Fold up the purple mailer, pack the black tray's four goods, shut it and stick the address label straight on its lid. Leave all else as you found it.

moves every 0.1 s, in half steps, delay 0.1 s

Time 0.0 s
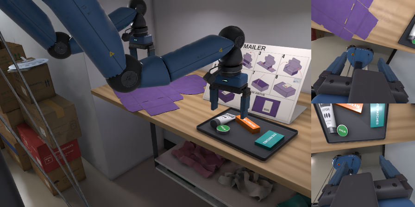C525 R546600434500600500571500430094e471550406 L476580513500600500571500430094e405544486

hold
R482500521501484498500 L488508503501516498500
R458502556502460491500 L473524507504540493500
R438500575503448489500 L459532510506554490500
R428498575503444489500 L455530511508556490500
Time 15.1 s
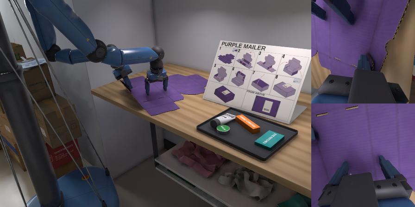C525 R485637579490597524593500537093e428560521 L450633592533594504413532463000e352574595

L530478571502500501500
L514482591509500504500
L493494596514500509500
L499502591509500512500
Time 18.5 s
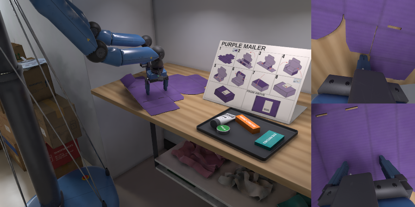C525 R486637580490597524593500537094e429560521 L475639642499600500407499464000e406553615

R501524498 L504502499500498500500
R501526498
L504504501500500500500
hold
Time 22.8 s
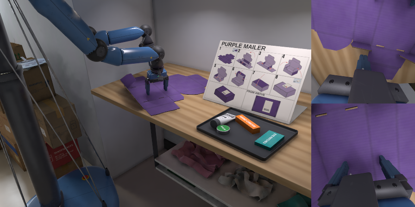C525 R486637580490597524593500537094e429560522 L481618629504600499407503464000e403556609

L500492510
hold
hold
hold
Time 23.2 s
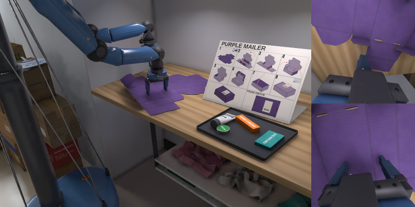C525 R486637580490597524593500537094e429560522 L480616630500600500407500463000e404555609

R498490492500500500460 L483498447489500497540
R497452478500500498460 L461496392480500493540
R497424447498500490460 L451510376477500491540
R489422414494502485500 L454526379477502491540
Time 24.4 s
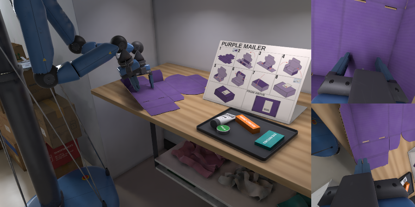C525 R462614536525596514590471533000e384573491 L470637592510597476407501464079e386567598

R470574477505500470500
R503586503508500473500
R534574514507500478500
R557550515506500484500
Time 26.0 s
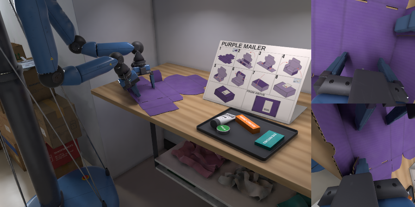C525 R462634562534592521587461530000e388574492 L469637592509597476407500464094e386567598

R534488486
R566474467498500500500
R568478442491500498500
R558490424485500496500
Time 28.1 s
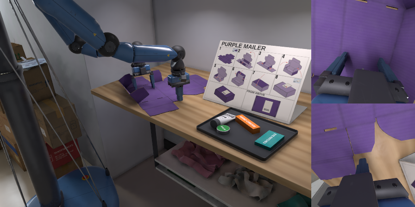C525 R514635541500600500593500536000e443553514 L469637592509597476407500464094e386567598

hold
hold
hold
R492516502
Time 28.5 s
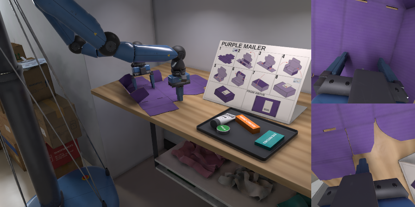C525 R515635542500600500593500536000e444553515 L469637592509597476407500464094e386567598

R485528506
R488522509
R495508514
R496502515
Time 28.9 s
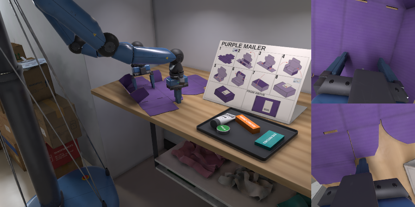C525 R512639542500600500593500536000e442554515 L469637592509597476407500464094e386567598

R496502515
R496494515500500502500
R496484515 L491526496
R494478518507500504500
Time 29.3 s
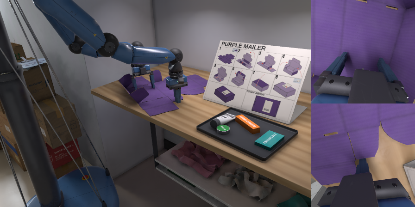C525 R512638543501600499593500536000e442554516 L469637592509597477407500464094e386567598

R493474520514500507500
R493472522521500509500
R492474525528500512500
R489478531532500513500
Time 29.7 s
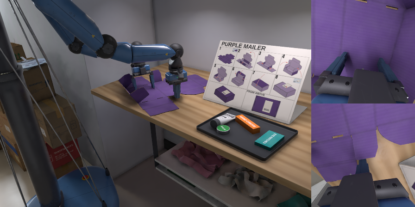C525 R511631547496599510593500536000e441556513 L469637592509597477407500464094e386567598

R489482538533500510500
R489488550529502499500
R488492562520506489500 L491526498500500500500
R484500568508504490500
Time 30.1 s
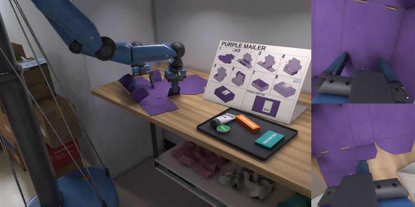C525 R508627554493595530594496535000e439557511 L469637592509597476407500464094e386567598

R481510566499502494500
R482526560491500496500
R484538551488500495500
R490544535491500496500
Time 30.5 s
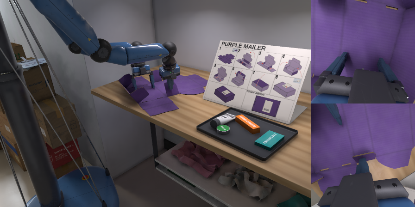C525 R504629568499595530594490533000e434559516 L469637592509597476407500464094e386567598

R495540522493500498500
R498524511496500499500
R502504501498500499500
R510472481493500498500
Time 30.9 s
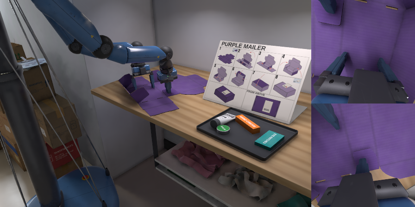C525 R502636573502597524594490534000e435557521 L469637592509597476407500464094e386567598

R518444456486500495500
R528442436482500494500
R531454425480500495500
R525450432476500504500
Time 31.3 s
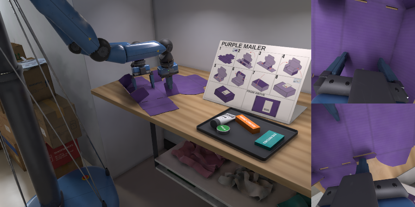C525 R506625563506599514593489535000e433559517 L469637592509597476407500464094e386567598

R512448448475500514500
R506464472482500512500
hold
hold
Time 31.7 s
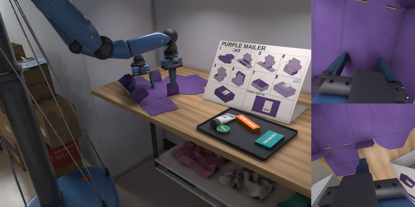C525 R508617554500600501593499535000e437557518 L469637592509597476407500464094e386567598

hold
hold
R530504532505498486500
R555506565510498475500
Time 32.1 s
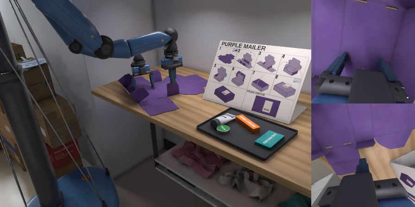C525 R509617554501600501593499536000e438556519 L469637592509597476407500464094e386567598

R559512574510500473500
R553522567510500475500
R533542543508500482500
R510554516
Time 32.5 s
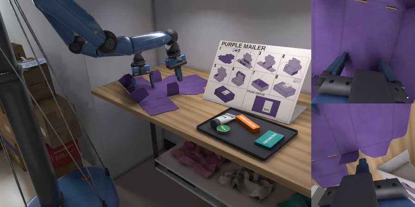C525 R519619568519598507591480536000e440552524 L469637592509597476407500464094e386567598

R494538499
R484514494
R480494493501500498500
R478484493
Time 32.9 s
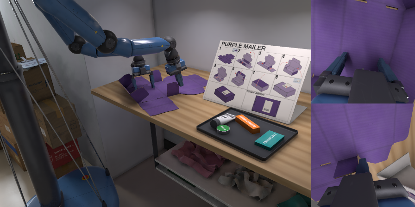C525 R519627569522597509591476535000e439553524 L469637592509597476407500464094e386567598

R477480491500500498500
R472480488500500498500
R466482486501500496500
R461484485503500495500
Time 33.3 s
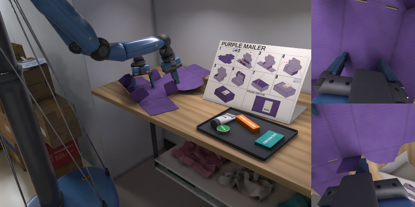C525 R514622567525596510590473535000e431559520 L469637592509597476407500464094e385567598

R455490482503500495500
R452496481503500495500
R452504481502500493500
R452510481501500494500
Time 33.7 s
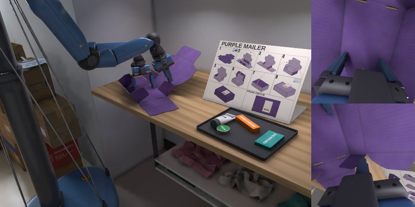C525 R505617564532594513588466534000e419567513 L469637592509597476407500464094e386567598

R457518484501500496500
R464522486501498496500
R466526486501498498500
R470528487501500498500
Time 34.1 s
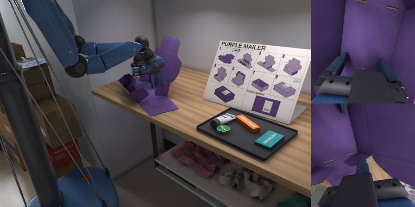C525 R495618560538591515585459533000e408571507 L469637592509597476407500464094e386567598

R484522494
hold
R504510501
hold
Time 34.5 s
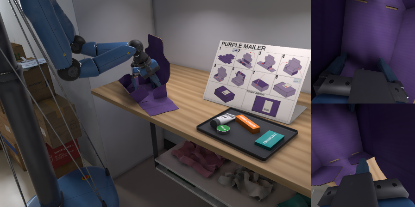C525 R490620558540590516584457533000e403572503 L469637592509597476407500464094e386567598

L491520498500500500476
L489488498
L486448501504498501500
L486412512514498497500
L473406523522498499500
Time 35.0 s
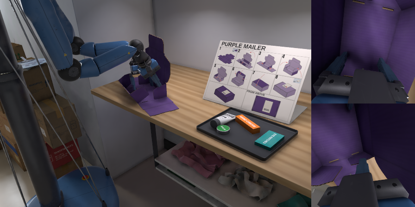C525 R491620558539591515584458533000e403572503 L467629592510597479407501463089e381569597

L459422537525498502500
L448446550526498504500
L444474559522500505500
L448498558515500504500
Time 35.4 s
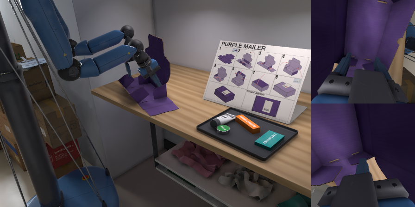C525 R491620558539591516584458533000e403572503 L457614601510599498407508463070e372571597

L470516538509500504500
L496528515
L514524507
L522522507499500504500
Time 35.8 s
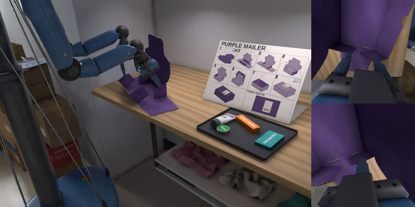C525 R491620558539591515584458533000e403572503 L451616608508600503407508464070e369572597

L527524508498500507500
L526524506498500507500
L522526505499498504500
L520524505499498504500
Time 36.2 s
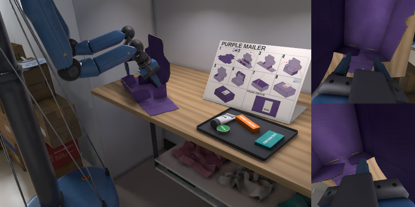C525 R491620558539591516584458533000e403572503 L457618609503600502407504464069e377570598

L517524504498500507500
L517524504498500507500
hold
hold
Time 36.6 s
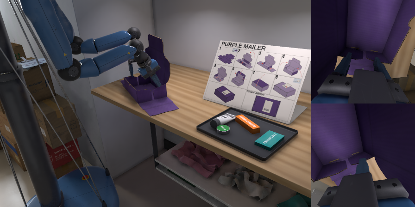C525 R490620558540591516584458533000e403572503 L461621610499600500407499464068e384568599

hold
R500490500501510504536 L502516501
R498472499504520507500
R495472497504532509500
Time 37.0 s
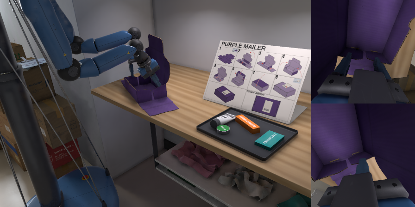C525 R490619558539591515586458530000e403572503 L462621610499600501407499464069e384568599

R493486496505542513500
R491494496506548515500 L502516501497500503500
R488498495506550515500
R488500495508550515500
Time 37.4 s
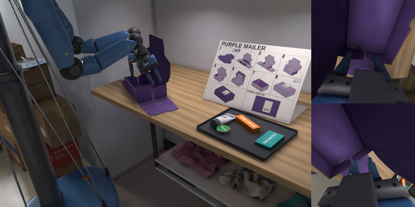C525 R488614557535594508594465501036e405572505 L462621610500600501407500463069e384568599

R489502497508550515500
R489502497508550515500
R491504496508550515500
R493504498506550515500
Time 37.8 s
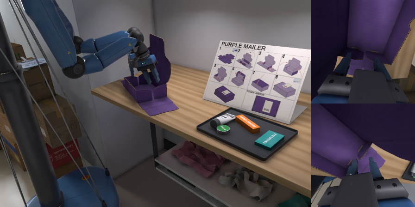C525 R484614555526597502590476463036e407571507 L462621610500600501407500463069e383568599

R494506499506550515500
R494508499508550515500
R496510499508550515500
R500512500508550515500
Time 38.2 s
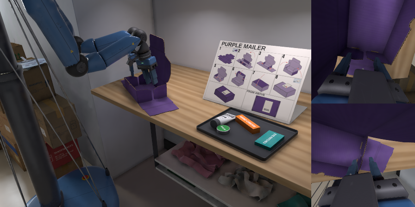C525 R482615554515599499570488430036e410570509 L462621610500600501407500463069e383568599

R500516502508548515500
R500528502505540513500
R500542502504530509500
R501562504503516503500
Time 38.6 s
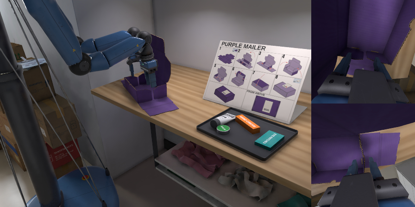C525 R481619554505600500542498409036e413569510 L462621610500600501407501463069e383568599

R503576503
R503572503500500500500
R503558503
R501544504
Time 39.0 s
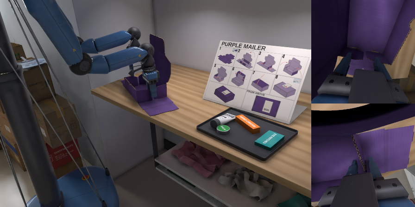C525 R481633555503600501535500406036e413569510 L462621610500600501407501463069e383568599

R501532504
R501520504
hold
R502520501
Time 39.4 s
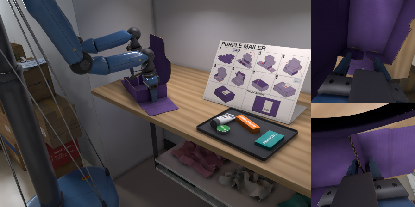C525 R481638555504600501535500406036e414569511 L462621610500600501407501463069e384567599

hold
R502520501500500500464
hold
hold
hold
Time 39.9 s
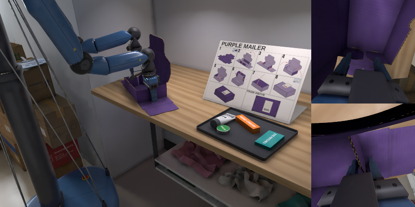C525 R481638555503600501535500406036e414569511 L462621610500600500407500463069e384567599

hold
hold
hold
hold
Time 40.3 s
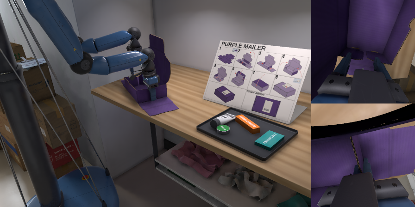C525 R481638555503600501535500406006e414569511 L462621610500600500407500463069e384567599

R502522500
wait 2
R502524500 L492494502498490499500
R502528500 L483474504496478493500
L475474506496468484500
L468490506497460480500
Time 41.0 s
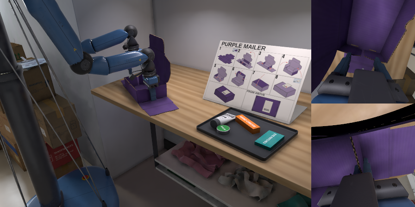C525 R481638555503600501535500406006e414569511 L459617611505600499412504453070e380569599

L465500507497454478500
L465500509496452476500
L465500510496454476500
L465502510498456476500
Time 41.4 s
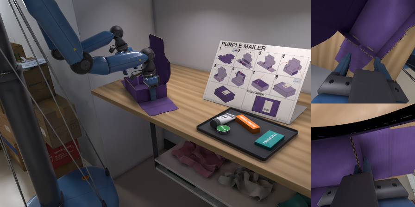C525 R481638555503600501535500406006e414569511 L449616612523597502435517426070e362573597

L465502510498454476500
L465500510496454476500
L465500510496454476500
L464502513498454476500
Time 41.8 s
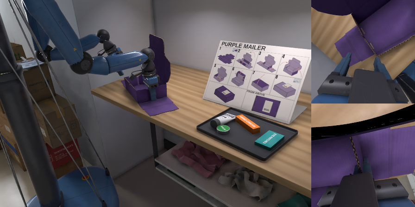C525 R481638555503600501535500406006e414569511 L439615614541590513475525406070e338573592

L464502513498456476500
L464502513496456476500
R502528500507500502500 L464506515494456477500
R500528500516500506500 L465514519494456475500
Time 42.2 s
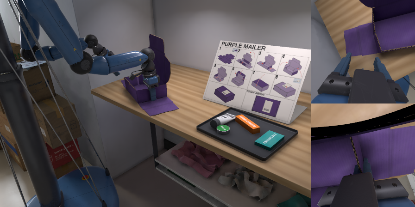C525 R481638555503600503535502406006e414569510 L430615617551582527513523404070e322569591

R500526502523500509500 L473532525492458469500
R500526502525500508500 L483554533490466465500
R500526502523500509500 L495582540487476462500
R499526504518500508500 L511594545485486464500
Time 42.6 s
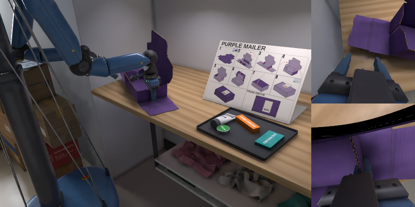C525 R481638555497599517535517408006e414569508 L425623623561571535540511409070e314565589

R499526504511500503500 L528564540490494478500
L545524532
R499528504504502501500 L552506527
R499528504502502501500 L549502525
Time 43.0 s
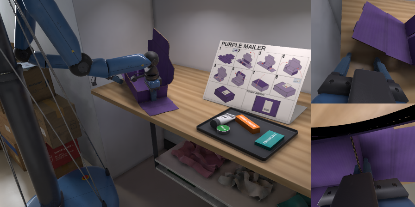C525 R481638555495597522534522409006e414569507 L431634630569564534545500410070e321568583

R500528502495502497500 L533502510
R500528502486500495500 L517504496
R500528502482500492500 L512504489
R500528502480500493500 L512502491
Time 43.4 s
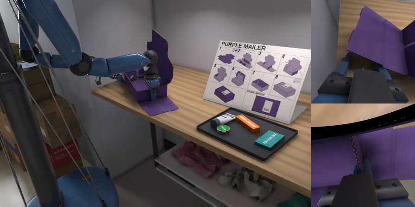C525 R481638555499599513535513407006e414569508 L436634631568564534544500410070e326570586

R500530500482500492500 L514502490
R500528500482500494500 L515498492500502500500
R501528498486500495500 L513478503500504500500
R501528498 L513456513498506500500
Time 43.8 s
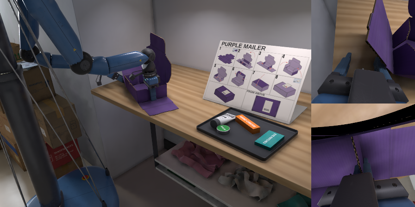C525 R481638555502600503535502406007e414569510 L438634629569564534543501410070e326570587

L511442520498508500500
L511432518498508500500
L516436500497508505500
L524446480496506509500
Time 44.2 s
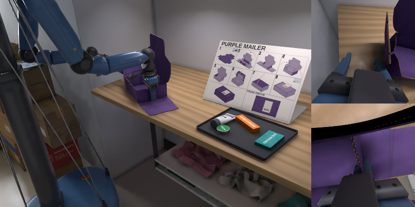C525 R481638556503600502535501406006e414569511 L439618632570565528537500407070e326570584

L530456464495504514500
R501528498 L532464455494502518500
L530472447491500523500
L529482443490500525500
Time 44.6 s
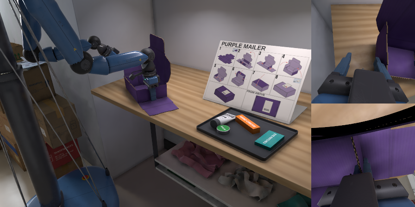C525 R481638556503600501535500406006e414569511 L445609622562575524535500406070e332572590

L533498442488500528500
L533516442489500530500
L533534449490500527500
L533550457491500523500
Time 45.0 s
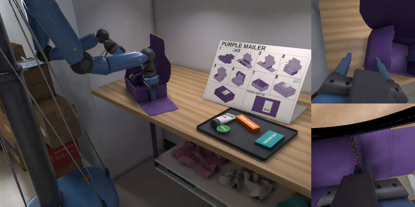C525 R481638556503600502535500406006e414569511 L450611610545587518535501406069e346574594

L531560474493500514500
L528564489
L520542497
hold
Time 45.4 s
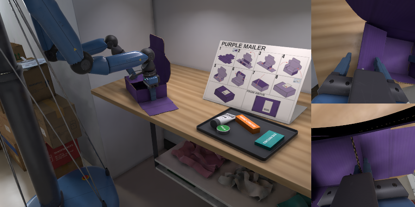C525 R481638556503600501535500406006e414569511 L455622606540590515535500406070e352574595

hold
L505506503
L507510504500500500460
L524530513501502498460
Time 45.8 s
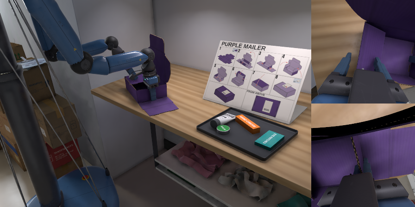C525 R481638556503600501535500406006e414569511 L455622606540590515535500406070e353574595

L541552525504502493460
L546558528504500491500
L537552524503500495500
L522530515501500498460
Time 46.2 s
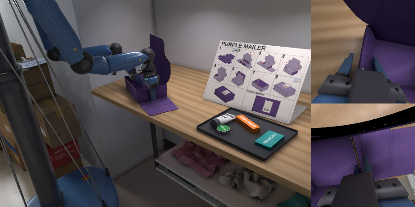C525 R481638556503600501535500406006e414569511 L462632611545588516534500406050e356574595

L510512508502500500460
L503506512504500501469
hold
hold
